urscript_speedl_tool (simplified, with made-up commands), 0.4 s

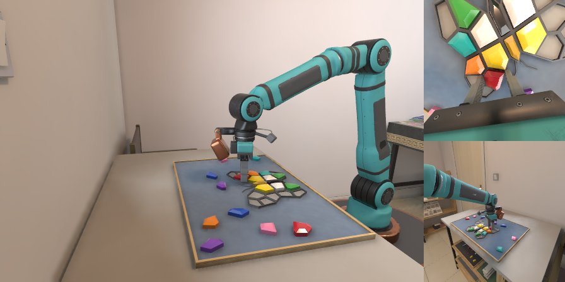R 104 326 787, 0 100 0, -8 0 -100, 46. Camera 355, 0 26 97, 100 0 0

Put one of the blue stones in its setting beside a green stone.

speedl(in_tool([-0.060, -0.012, -0.065, 0.00, 0.00, -0.37]), a=5)
rq_move(148)
